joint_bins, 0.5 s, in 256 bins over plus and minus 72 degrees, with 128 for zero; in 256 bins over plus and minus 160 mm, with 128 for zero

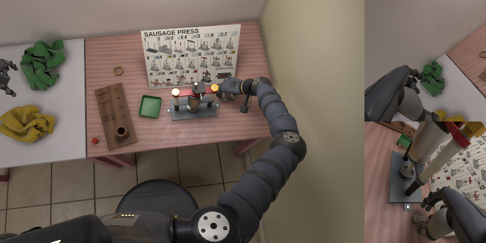R joints 56 52 -89 50 138 -45 -89, 554 -406 807, 0 0 -100, 55 83 0, 35, tips 15 22 125, 24 72 126, 6 72 126, -10 40 66, -22 39 60. L joints 95 66 -102 98 68 -52 41, 599 360 1072, 0 0 -100, -100 0 0, 56, tips 15 2 124, 15 -95 125, 6 -43 74, -10 -40 66, -21 -39 60. Torso joints 796. Base. Camera 169 -174 1869, 27 -3 -96, -11 -99 0

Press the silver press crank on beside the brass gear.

122 121 132 116 130 126 121 94 128 128 128 128 128 128 128 128 128 128 128 128 128 128 128 128 128 128 128 128 128 128 147 128 128 128 128 128 128 128 128 128 128 128 128 128 128 128 128 128 128 128
